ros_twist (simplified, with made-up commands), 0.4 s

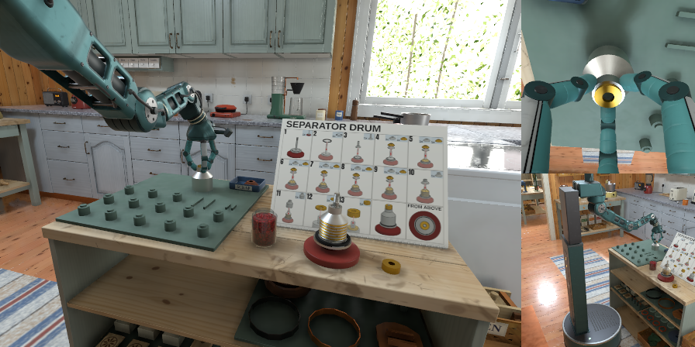R 677 111 90, 0 0 -100, -95 31 0, 30, tips 0 -23 152, 20 12 152, -20 12 152. Base. Camera -102 -421 340, 89 37 -28, 39 -92 3

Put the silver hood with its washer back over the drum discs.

twist: {linear: {x: -0.004, y: -0.012, z: 0.136}, angular: {x: 0.00, y: 0.00, z: 0.00}}
gripper: {position: 0.015}
thumb: {thumb_x: 0.000, thumb_y: 0.000, thumb_z: 0.000}
index: {index_x: -0.002, index_y: 0.000, index_z: 0.000}
middle: {middle_x: 0.000, middle_y: 0.000, middle_z: 0.000}
cmd_vel: {linear: {x: 0.000, y: 0.000}, angular: {z: 0.000}}
